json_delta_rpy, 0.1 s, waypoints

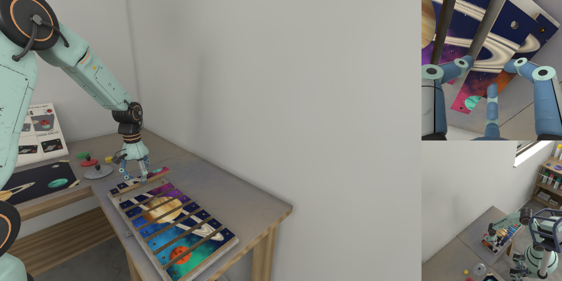R 399 34 70, 0 -2 -100, 42 91 -2, 44, tips 0 -36 147, 23 14 146, -23 15 145. Base. Camera -109 -495 485, 85 38 -37, 41 -91 -1

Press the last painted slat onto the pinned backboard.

{"arm": {"position": {"x": -15.0, "y": 4.2, "z": -14.0}, "rotation": {"roll": 0.3, "pitch": 0.3, "yaw": -0.4}, "grip": 0.20, "thumb": {"thumb_x": 0.0, "thumb_y": 12.1, "thumb_z": -3.0}, "index": {"index_x": -0.3, "index_y": -8.6, "index_z": -1.4}, "middle": {"middle_x": 0.6, "middle_y": -8.0, "middle_z": -1.6}}, "base": {"forward": -0.7, "left": -0.2, "turn_left": 0.0}}
